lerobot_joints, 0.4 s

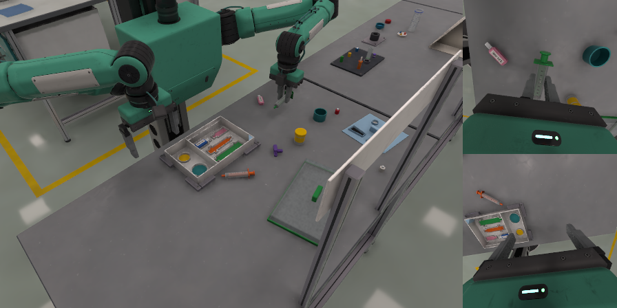R joints 148 62 -125 113 -60 98 -135, 459 -350 236, 0 0 -100, 0 -100 0, 110. L joints 104 51 -94 127 102 -90 -6, 439 193 78, -1 0 -100, 99 13 0, 20. Torso joints 458. Base. Camera 1002 -592 749, -52 47 -71, 69 72 -3
{"right_j1.pos": 148.4, "right_j2.pos": 62.1, "right_j3.pos": -124.5, "right_j4.pos": 112.9, "right_j5.pos": -60.1, "right_j6.pos": 98.2, "right_j7.pos": -135.1, "right_grip.pos": 100, "left_j1.pos": 104.3, "left_j2.pos": 50.9, "left_j3.pos": -94.1, "left_j4.pos": 127.4, "left_j5.pos": 101.5, "left_j6.pos": -90.2, "left_j7.pos": -6.2, "left_grip.pos": 18, "t1.pos": 457.7, "forward.pos": 0.0, "left.pos": 0.0, "turn_left.pos": 0.0}

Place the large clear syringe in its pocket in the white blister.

{"right_j1.pos": 148.4, "right_j2.pos": 62.1, "right_j3.pos": -124.5, "right_j4.pos": 112.9, "right_j5.pos": -60.2, "right_j6.pos": 98.1, "right_j7.pos": -135.1, "right_grip.pos": 100, "left_j1.pos": 104.5, "left_j2.pos": 38.7, "left_j3.pos": -91.7, "left_j4.pos": 123.5, "left_j5.pos": 103.7, "left_j6.pos": -90.1, "left_j7.pos": 0.3, "left_grip.pos": 17, "t1.pos": 458.1, "forward.pos": 0.0, "left.pos": 0.0, "turn_left.pos": 0.0}
